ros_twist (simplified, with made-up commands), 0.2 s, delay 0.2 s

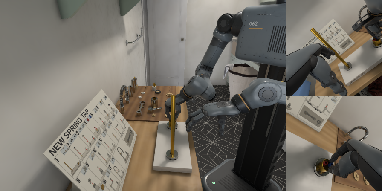R 475 -208 81, -4 -7 -100, 57 -82 3, 1, tips 17 33 124, 24 55 125, 6 44 68, -13 41 60. L 540 46 185, 19 -18 -97, -68 68 -26, 96, tips 17 13 122, 29 -106 123, 6 -107 125, -18 -107 121. Base. Camera 983 374 570, -46 -78 -42, -85 53 -6

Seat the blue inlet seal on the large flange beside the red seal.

right_twist: {linear: {x: -0.001, y: 0.002, z: -0.001}, angular: {x: 0.00, y: 0.00, z: 0.00}}
right_gripper: {position: 0.000}
right_thumb: {thumb_x: -0.007, thumb_y: -0.033, thumb_z: 0.005}
right_index: {index_x: 0.003, index_y: 0.024, index_z: 0.009}
right_middle: {middle_x: 0.000, middle_y: 0.000, middle_z: 0.000}
right_ring: {ring_x: 0.000, ring_y: 0.000, ring_z: 0.000}
left_twist: {linear: {x: 0.000, y: 0.000, z: 0.000}, angular: {x: 0.00, y: 0.00, z: 0.00}}
left_gripper: {position: 0.096}
left_thumb: {thumb_x: 0.000, thumb_y: 0.000, thumb_z: 0.000}
left_index: {index_x: 0.000, index_y: 0.000, index_z: 0.000}
left_middle: {middle_x: 0.000, middle_y: 0.000, middle_z: 0.000}
left_ring: {ring_x: 0.000, ring_y: 0.000, ring_z: 0.000}
cmd_vel: {linear: {x: 0.000, y: 0.000}, angular: {z: 0.00}}
